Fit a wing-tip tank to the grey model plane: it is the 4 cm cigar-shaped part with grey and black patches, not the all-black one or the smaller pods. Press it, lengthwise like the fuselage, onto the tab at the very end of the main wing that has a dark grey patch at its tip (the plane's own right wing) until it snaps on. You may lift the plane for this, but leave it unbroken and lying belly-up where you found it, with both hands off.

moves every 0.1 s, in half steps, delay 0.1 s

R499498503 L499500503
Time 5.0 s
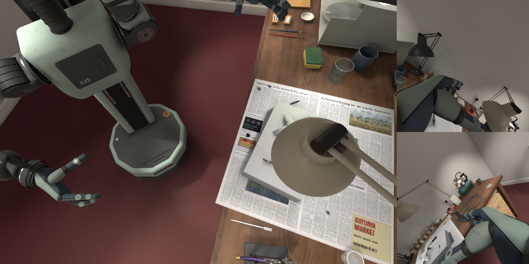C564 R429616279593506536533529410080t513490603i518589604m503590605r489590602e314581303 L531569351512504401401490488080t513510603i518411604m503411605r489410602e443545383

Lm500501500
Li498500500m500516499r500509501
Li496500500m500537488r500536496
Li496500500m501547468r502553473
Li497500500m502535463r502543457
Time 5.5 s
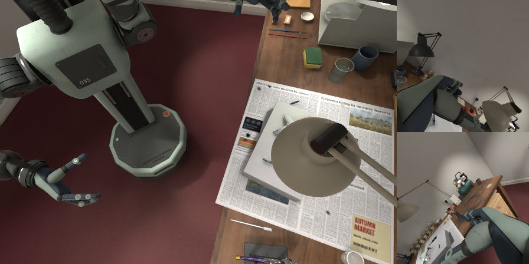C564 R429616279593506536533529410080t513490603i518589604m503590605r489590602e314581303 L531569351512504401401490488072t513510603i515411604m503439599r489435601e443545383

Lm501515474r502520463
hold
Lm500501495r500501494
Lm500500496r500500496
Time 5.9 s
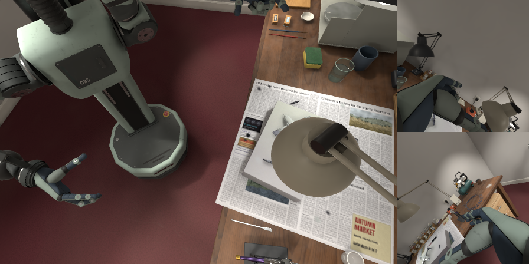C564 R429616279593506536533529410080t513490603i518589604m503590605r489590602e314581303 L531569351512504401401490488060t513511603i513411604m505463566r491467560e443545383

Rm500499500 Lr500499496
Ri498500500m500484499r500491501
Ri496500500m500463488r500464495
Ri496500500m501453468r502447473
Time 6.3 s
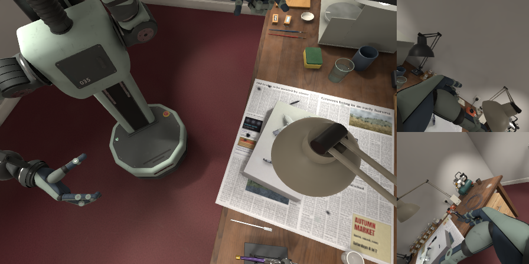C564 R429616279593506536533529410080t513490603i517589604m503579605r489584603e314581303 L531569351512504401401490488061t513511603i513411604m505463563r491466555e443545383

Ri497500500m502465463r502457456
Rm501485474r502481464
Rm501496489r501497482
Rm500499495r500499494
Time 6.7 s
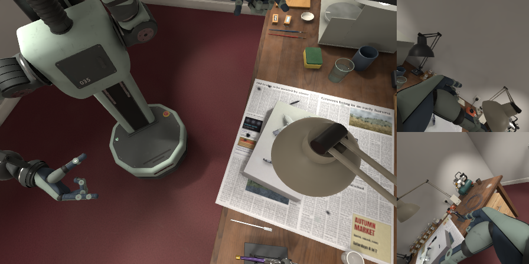C564 R429616279593506536533529410061t513490603i513589604m505537567r491533561e314581303 L531569351512504401401490488061t513511603i513411604m505463563r491466555e443545383

Rm500500496r500500495
L501500502502500499500
Rr500501498 L505510492508504498500
L507526477519510496500
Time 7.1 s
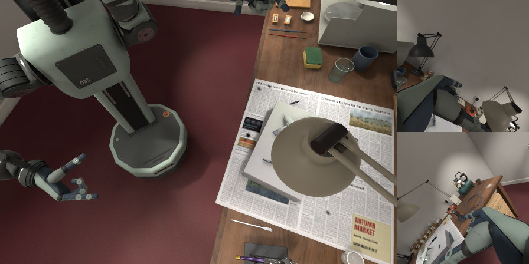C564 R429616279593506536533529410061t513489603i513589604m505537563r491533556e314581303 L531570351512506401401491488061t513511603i513411604m505463563r491466555e443545383

L513544460532516495500e529506487
L515562444543524490500e537508485
L515580432555532486500e550512479
L514596426561540482500e559516474
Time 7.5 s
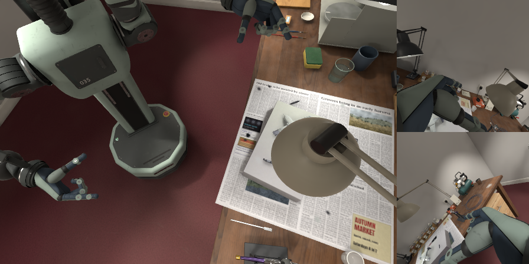C564 R429616279593506536533529410061t513489603i513589604m505537563r492534555e314581303 L534581341499531405400498501061t513511603i513411604m505463563r491466555e449546380

L513610420564550478500e570524472
L507620419563558474500e576532471
L502624422560566471500e579540472
L496626423556574469500e583548471
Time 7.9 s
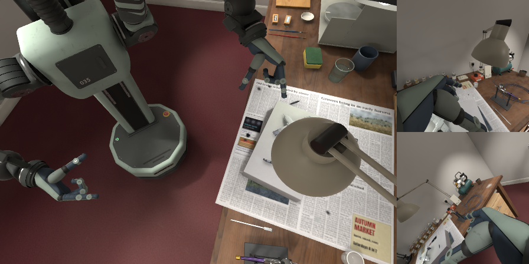C564 R429616279593506536533529410061t513489603i513589604m505537563r492534555e314581303 L535607324476572435409507541061t513511603i513411604m505463563r491466555e463551375

L495624429548580467500e585556475
L496614435538582463500e581560479
L500602442530580464500e579566483
L504588449521576464500e574572488
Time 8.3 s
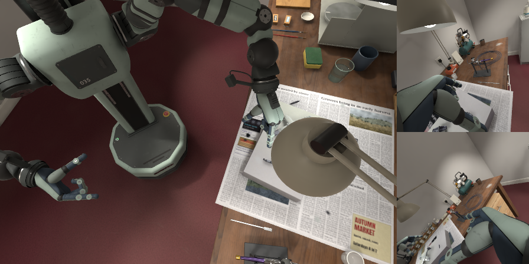C564 R429616279593506536533529410061t513489603i513589604m505537563r492534555e314581303 L534634311473594480449504586061t513511603i513411604m505463563r491466555e481562369

L511574456512572465500e570574496
L521558464505566466500e563574500
L530546473501560467500e559574504
L538536482498550469500e549568508
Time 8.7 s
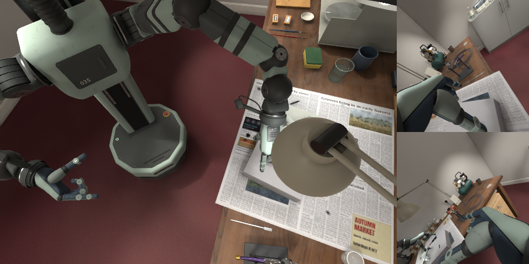C564 R429616279593506536533529410061t513489603i513589604m505537563r492534555e314581304 L538649302492600498500502600061t513511603i513411604m505463563r491466555e495577368

L542526491494542471500e542562512
L542516500493534474500e535556512
L542512508496528477500e528552511
L539508511498522480500e523544512
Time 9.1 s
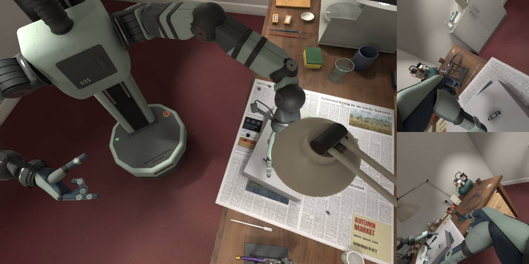C564 R429616279593506536533529410061t513489603i513589604m505537563r492534555e314581303 L548655300512599495530502595061t513511603i513411604m505463563r491466555e504589370

L532504511496514486500e518536510
L520502509497508490500e513524506
L509500507499504494500e505514501
Le502506499
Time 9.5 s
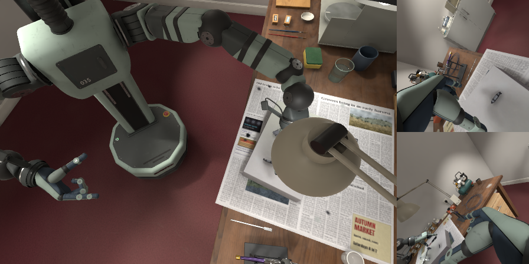C564 R429616279593506536533529410061t513489603i513589604m505537563r492534555e314581303 L555656301520598491539500592061t513511603i513411604m505463563r491466555e508596373

hold
L497498502500500500500
hold
R505502501t500502501i500498501 L497502502t500498501i500502501
R523512500500502500500t500506501i500495501 L497514502t500494501i500505501
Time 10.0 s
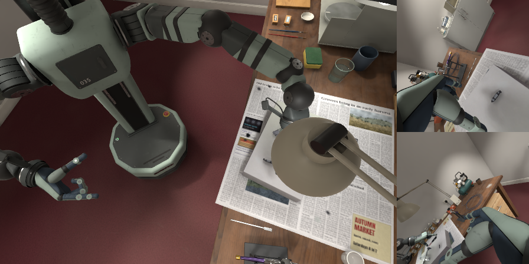C564 R429616279593506536533529410061t513489603i513589604m505537563r492534555e314581303 L555656301521597491540500592061t513511603i513411604m505463563r491466555e508596373

R548522499502504499500t500508501i500492500 L497530502t500492501i500508500
R574532500502504496500t500510496i500490495 L498546504t500490496i500510495
R592540501502506496500t500509494i500490490 L498550504t500491494i500510490
R597540502502506496500i500491487 L498540504i500509487
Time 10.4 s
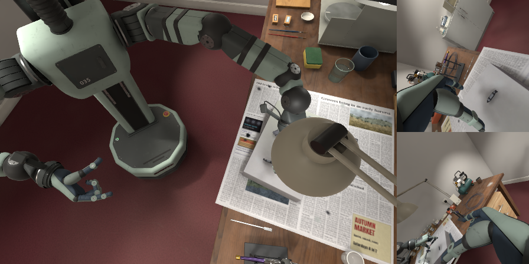C564 R439621278594505534531530410048t512497604i513578605m505537563r492534555e326580297 L555662301521597491540500592048t512503604i513422605m505463563r491466555e508599372

R595536503502508496500i500492491 L497524502i500508491
R594536502502508496500t496495494i500491495 L495510503i500509495
R593536500504508495500t499496491i501491499 L495500503500502500500t499504490i501509499
R595540499504510495500t499500489i501490500 Lt499500489i501505500
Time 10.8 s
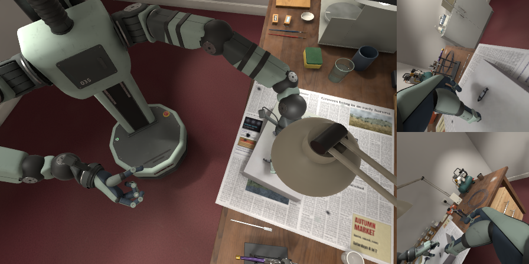C564 R460629278596502529527531409031t514507604i513566592m505537563r492534555e350583290 L555669302520597491540500592032t514493604i513434592m505463563r491466555e509602371

R595542499504510495500t500505491i501495500 Lt500495491i501505500
R593544500502510496500t501508494i501495500 Lt500492494
R587546501502512496500t501510497 Lt501490497
R575548501504512495500t501510499 Lt501490499
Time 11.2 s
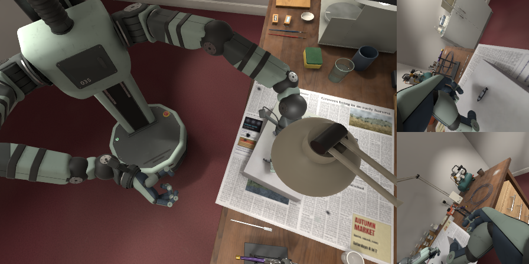C564 R481638277597498523522532408024t513510592i514558592m505537563r492534555e372593290 L555669302520598491540500591025t513490592i514441592m505463563r491466555e509603372

R558548500504510495500t501511499 Lt501496499
R536544497503508498500t499501499i500495498m500500499 Lt500499500
R516536500t499496500i499500500 Lt500499500
R503518501t500499500 Lt499500500i500502500
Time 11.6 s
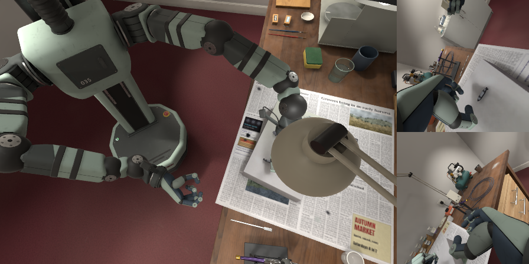C564 R495649276599495516517534408011t514521590i515554591m505537562r492534555e386604292 L555669302520598491540500591017t514482590i514442591m505463563r491466555e509603372

Rt501503500i500501501m500500501 Lt500495498i501507498m500500498r500500499
Lt500498500i499500500m501500500r501500500
Rt500504499i500498499 Li499498500r500500501
Rt501510496i502490495m500500498r500500498 Lm500500501r500500501
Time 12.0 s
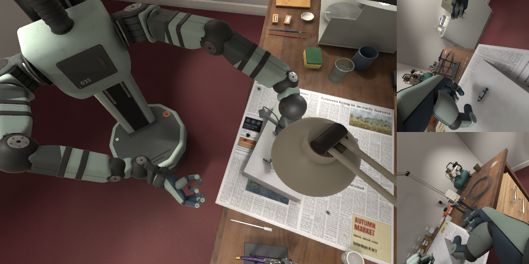C564 R496651276599495516516534408012t514521590i515555592m505536562r492534555e388606293 L555669302520598491540500591012t514479590i515445591m505463562r492466555e509603372

Rt500501500i500501500m501500500r501500500
R496496500t500499501i499503501m500500501r500500501 L493496504
R493496500m500500501r500500501 L491494505
Rt500499501
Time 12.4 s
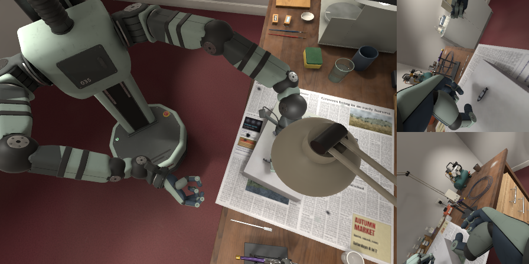C564 R496651276599495516516534408007t515525590i515553591m505536562r492534555e388606293 L555669302520598491540500591014t514479591i514442591m505463563r492466556e509602372

L494496501
R498498501
hold
L492504502501500502500t500499500
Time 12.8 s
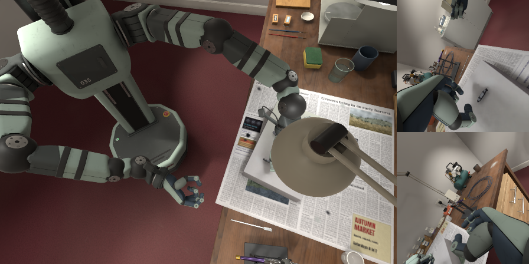C564 R495651276599495515516534408009t515524591i515555591m505536562r492534556e387606293 L554668302520598491540500591014t514479591i514442591m505463563r492466556e509601372

L487518505504498507500t501495499i501504499m500500499r500500499
L486528508503498510500t500499500i500501500m501500500r500500499
L490528506t500497499i500503499m500500499
L493522504501500502500t501492497i501508497m500500498r500500498
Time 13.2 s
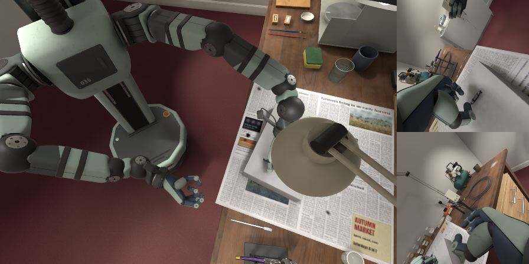C564 R495651276599495515516534408009t515524591i515555591m505536562r492534556e387606293 L553673303515599493540500592010t514477590i514444591m506463562r492466555e509604372

L494516501t500501500i500500501m499500500r500500501
L494510501t500503501m500500501
L495508503t500504502
L497504502
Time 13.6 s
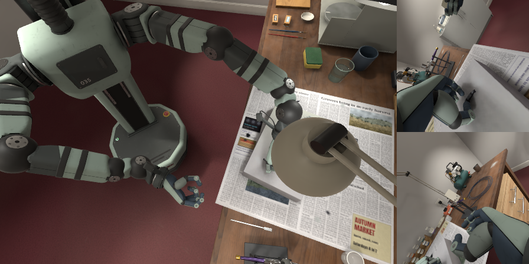C564 R495651276599495516516534408009t515524591i515555591m505536562r492534556e387606293 L553676303515599494540500592009t514476590i515445591m505464562r492466555e509607371

L497500502
hold
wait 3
Lt500497500i500503500
Lt500495500i501505500
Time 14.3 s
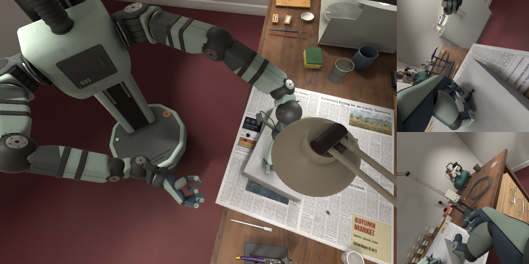C564 R495651276599495515516534408009t515524591i515555591m505536562r492534556e387606293 L553677303515599494540500592010t515477591i514444592m505463562r492466556e509608371

Li501505500
Li501505500
Li500505500
Lt500499500i500505500
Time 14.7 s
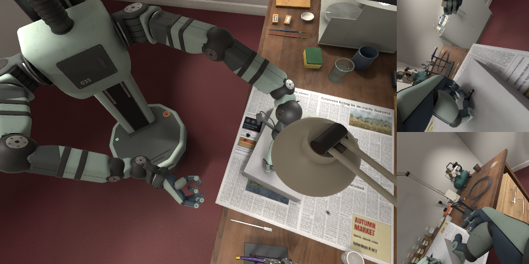C564 R495651276599495515516534408009t515524591i515555591m505536562r492534556e387606293 L553677303515599494540500592002t515472591i516450592m505463562r492466556e509608371

Lt500498500i500505500
Lt500496500i501505500
Lt500500499i500501499
Lt501497497i501503497m500500499r500500498
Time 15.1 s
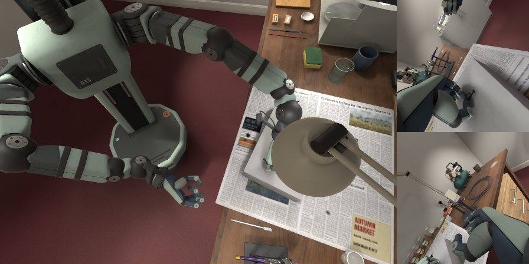C564 R495651276599495515516534408009t515524591i515555591m505536562r492534556e387606293 L553677303515599494540500592000t514471591i516455593m505463562r492466556e509608371

Lm500500497
Lt501495498i501504498r500500497
Lt500496499m500500497
Lm500500497r500500498
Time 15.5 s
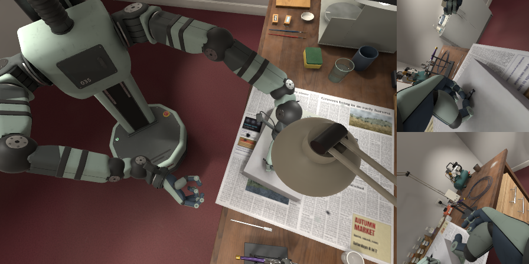C564 R495651276599495515516534408009t515524591i515555591m505536562r492534556e387606293 L553677303515599494540500592000t515470590i516455592m505463559r492466553e509608371

Lt500498500i500503499r500500498
L495494503m500500498
L495486503r500499499
L494480501t500498499i500502499
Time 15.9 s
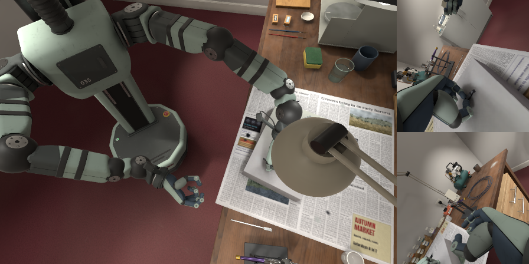C564 R495651276599495516516534408009t515524591i515555591m505536562r492534556e387606293 L553677303515599494540500592000t515471591i516455592m505463557r492466551e509608371

L494476501m500500501
L495476503t500497499i500503499
L497476502
L497482502
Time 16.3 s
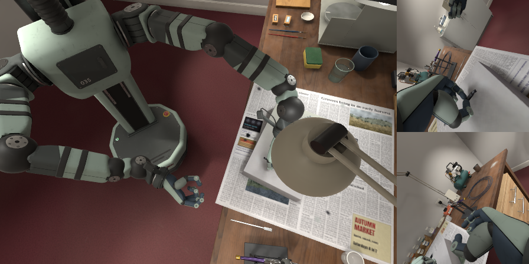C564 R495651276599495516516534408009t515524591i515555591m505536562r492534556e387606293 L553672303515599493540500592000t515471591i516455592m506463557r492465551e509605372

hold
hold
hold
R503500498510504497500 L491484496501488502500
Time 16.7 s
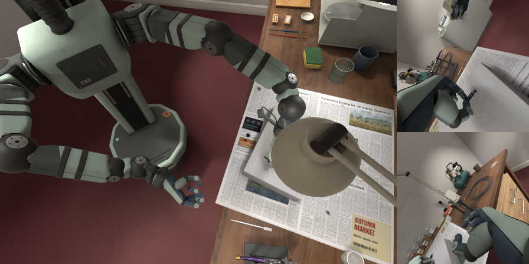C564 R495651276599495515516534408009t515524591i515555591m505536562r492534556e387606293 L553671303515599494540500592000t514471591i516455592m506463557r492465551e509604372

R509502495520506495500 L486472492503474505500
R508502493529508494500 L474464483505460509500
R507504491535508493500 L467466476506448510500
R508504493540510492500 L460468468506444510500
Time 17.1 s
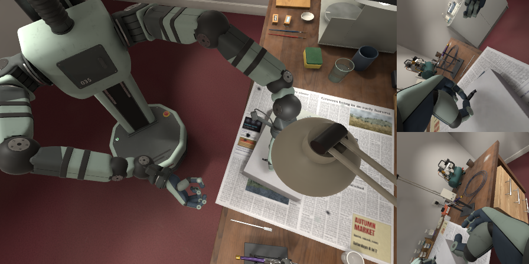C564 R497651275599489510514548413009t515524591i515555591m505536562r492534556e387608292 L550665300511599499518499598000t514470591i516455592m506463557r492465551e505594370

R507506496543510493500 L458474465509444511500
R507504496542510491500 L454480462509444511500
R507504496540510492500 L452480459507442512500
R509504495540510492500 L449480458506444510500
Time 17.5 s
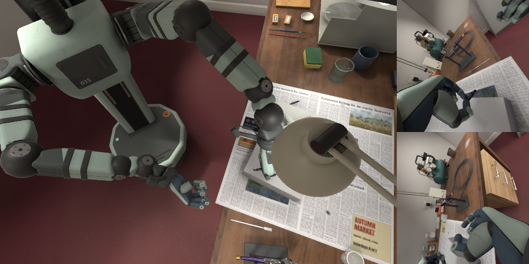C564 R499653273598482498512572431009t515524591i515555591m505536562r492534556e387613292 L541661293501600507477493597000t514470591i516455592m506463557r492465551e494582363

R510500494540510492500 L448482456506444510500
R513500495541510494500 L444482454506444510500
R516500495541510494500 L443480452507444512500
R523498496536510495500 L443480452506448510500
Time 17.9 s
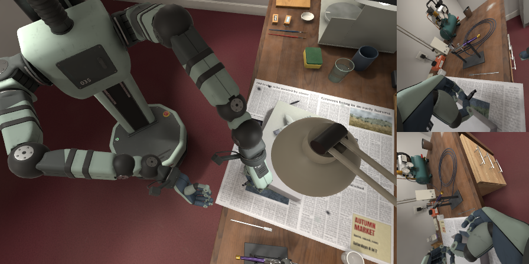C564 R502653271597479485512588454009t515524591i515555591m505536562r492534556e388617292 L530657283489599510440485579000t514470591i516455592m506463557r492465551e484579356

R526494493531508493500 L444480454505454509500
R526492493525506495500 L452482463504464507500
R523494496519504496500 L465484472503474505500
R513496499511502498500 L480490486
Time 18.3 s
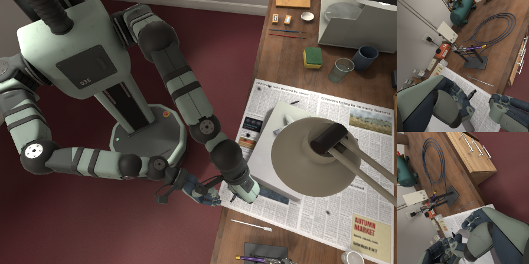C564 R508653269595479475514595474009t515524591i515555591m505536562r492534556e393620295 L519653274480598509420479556000t514470591i516455592m506463557r492465551e475583348

L492496498
L498498504500500500500
hold
R498498501
R504498500501496506500
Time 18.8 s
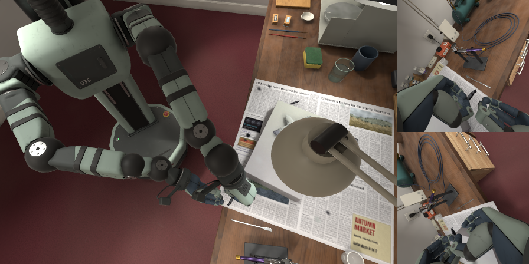C564 R509653268594480474514596477009t515524591i515555591m505536562r492534556e394620297 L517652272479597509418478553000t514470591i516455592m506463557r492465551e473584347

R511500498504492511500
R514496496502494508500
R513496499
R511496498 L497498502
